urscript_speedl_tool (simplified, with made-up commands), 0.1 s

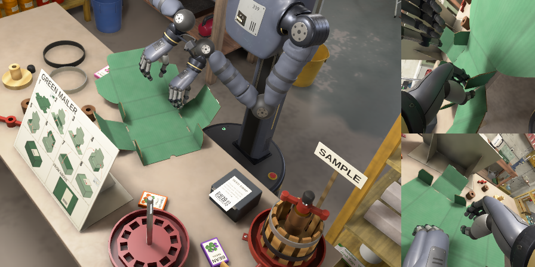R -65 975 1190, 0 100 -1, -90 -1 -44, 25, tips 15 27 125, 21 67 126, 4 67 125, -12 67 122, -28 69 109. L 32 1086 1178, 14 96 -23, 87 -1 49, 17, tips 16 -31 124, 21 -63 125, 4 -63 125, -13 -62 121, -28 -65 109. Base. Camera 1140, 7 73 68, 100 -10 0

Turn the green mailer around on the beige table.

right: speedl(in_tool([-0.008, 0.009, -0.005, -0.07, 0.07, -0.04]), a=5)
right: rq_move(187)
right: set_thumb([0.000, 0.000, 0.000])
right: set_index([0.000, 0.000, 0.000])
right: set_middle([0.000, 0.000, 0.000])
right: set_ring([0.000, 0.000, 0.000])
right: set_little([0.000, 0.000, 0.000])
left: speedl(in_tool([-0.020, -0.004, -0.051, 0.00, 0.00, 0.00]), a=5)
left: rq_move(205)
left: set_thumb([-0.006, 0.012, 0.000])
left: set_index([0.000, -0.015, 0.000])
left: set_middle([0.000, -0.014, 0.000])
left: set_ring([0.000, 0.000, 0.000])
left: set_little([0.002, -0.018, 0.000])
set_base([0.000, 0.000, 0.00])
